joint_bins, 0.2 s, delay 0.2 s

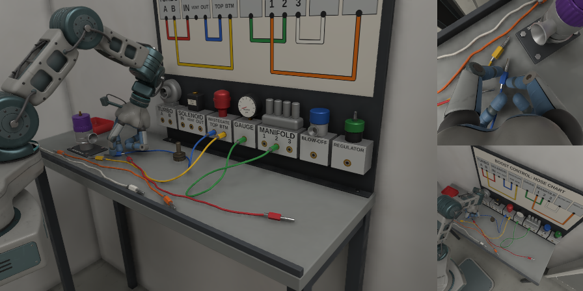R joints -48 41 42 89 -41 68 20, 480 276 14, -42 19 -89, 85 42 -31, 34, tips 0 -32 158, 2 0 152, 0 20 124, -21 0 124. Torso joints 560. Base. Camera 60 -771 431, 57 74 -36, 78 -63 -5

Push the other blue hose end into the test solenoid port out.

128 128 128 128 128 128 128 46 128 132 130 128 128 128 128 128 128 128 128 128 128 128 128 128
